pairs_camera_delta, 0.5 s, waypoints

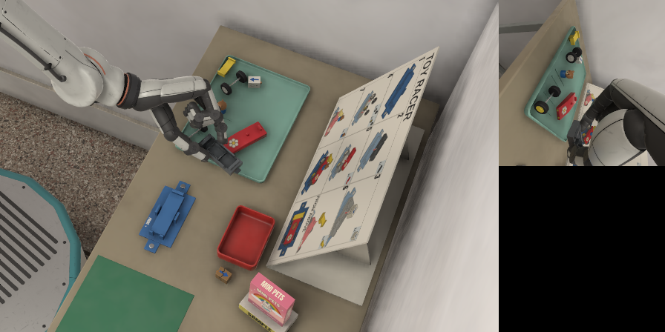R -74 -42 1449, 54 77 34, 67 -64 38, 15, tips 22 42 176, 21 92 177, 10 64 89, -14 60 80, -31 59 73. Camera 1328, 5 -48 -88

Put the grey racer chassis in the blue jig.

position x=-34 y=+40 z=-24 rotation rx=-2.2 ry=+16.6 rz=+30.1 grip=-15 thumb thumb_x=+1 thumb_y=+10 thumb_z=-3 index index_x=+1 index_y=-9 index_z=-2 middle middle_x=+0 middle_y=-1 middle_z=+0 ring ring_x=+0 ring_y=+0 ring_z=+0 little little_x=+1 little_y=+0 little_z=+0
